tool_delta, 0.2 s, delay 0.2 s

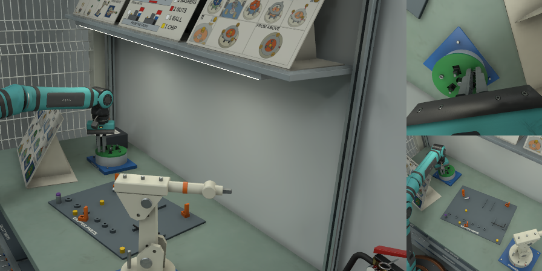R -399 718 1841, 0 100 0, -99 0 -16, 9. Base. Camera 797, 1 33 94, 100 -4 0

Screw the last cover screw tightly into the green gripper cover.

R500500500500500617492 B500500500
